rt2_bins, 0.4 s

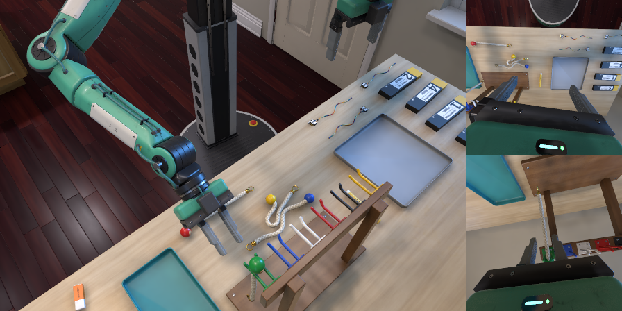R 763 -430 1072, 83 13 -55, -16 99 0, 32. L 581 -6 1276, 0 0 -100, 0 100 0, 110. Camera 1029 -574 1764, -52 31 -80, 51 86 -1

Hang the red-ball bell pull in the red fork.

0 126 128 128 128 128 128 181 129 128 128 128 128 128 0
